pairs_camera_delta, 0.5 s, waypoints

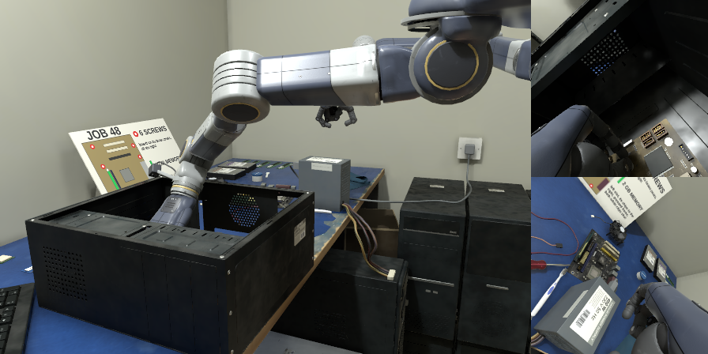R 220 -148 1260, 27 88 39, -86 4 52, 26, tips 16 18 107, 17 75 107, 6 44 74, -10 40 66, -22 39 60. L -209 176 881, 1 97 24, 43 -22 87, 0, tips 17 -40 123, 17 -54 125, 6 -43 73, -10 -40 65, -21 -39 58. Base. Camera 411, -2 -97 -24

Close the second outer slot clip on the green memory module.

R: position x=+0 y=+1 z=+0 grip=+1 thumb thumb_x=+0 thumb_y=+0 thumb_z=+0 index index_x=+0 index_y=+0 index_z=+0 middle middle_x=+0 middle_y=+0 middle_z=-1 ring ring_x=+0 ring_y=+0 ring_z=+0 little little_x=+0 little_y=+0 little_z=+0 | L: position x=+8 y=+2 z=-3 rotation rx=+0.0 ry=+0.1 rz=-0.2 thumb thumb_x=-2 thumb_y=+2 thumb_z=+1 index index_x=-1 index_y=-2 index_z=+1 middle middle_x=+0 middle_y=+0 middle_z=+2 ring ring_x=+0 ring_y=+0 ring_z=+2 little little_x=+0 little_y=+0 little_z=+1 | base forward=+0 left=+0 turn_left=+0.0
